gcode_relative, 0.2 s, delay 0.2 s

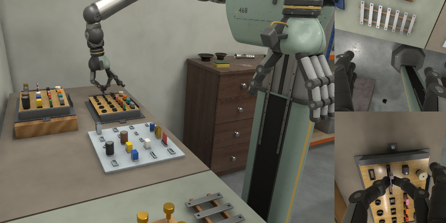R 436 -556 68, -10 1 -99, -98 15 10, 0, tips 0 -7 144, 23 79 145, 0 8 145, -23 88 141. L 399 311 273, 0 1 -100, 0 -100 -1, 126, tips 0 76 145, 23 -74 147, 0 -74 147, -23 -74 147. Base. Camera 860 598 433, -52 -77 -37, -84 55 3

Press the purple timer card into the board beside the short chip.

T1 G91 G1 X0.2 Y0.1 Z-4.5
